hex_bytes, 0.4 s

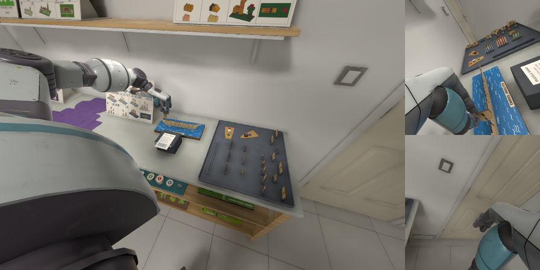R 556 143 93, 0 100 0, 74 0 68, 119, tips 21 -14 152, 30 130 154, 6 130 155. L -241 515 758, 10 100 -2, -100 10 3, 0, tips 21 -46 153, 25 -65 155, 8 -55 81. Base. Head 48 44. Camera 639, 0 69 72, 100 0 0

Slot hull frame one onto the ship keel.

8008008008008008000008008008008008008008008008007F780780A800800800FFF800800800800800800800800800800800800800800
